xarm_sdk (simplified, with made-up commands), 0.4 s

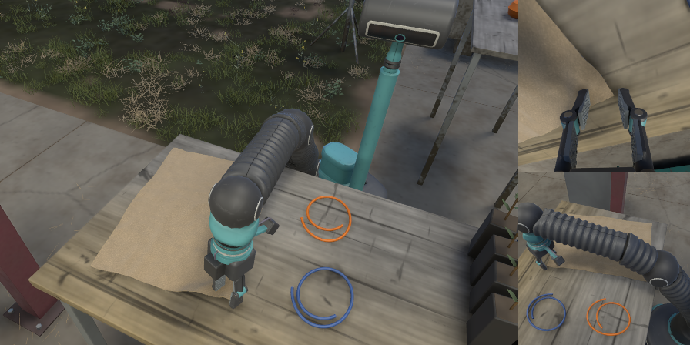R 615 330 22, 9 -1 -100, -9 100 -2, 37. Camera 823 641 662, -49 -56 -67, -77 64 3
arm.set_servo_cartesian([614.8, 330.5, 22.4, -179.0, 5.1, -174.6])
arm.set_gripper_position(330)

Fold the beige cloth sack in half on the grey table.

arm.set_servo_cartesian([614.8, 330.6, 13.2, -178.9, 5.0, -174.5])
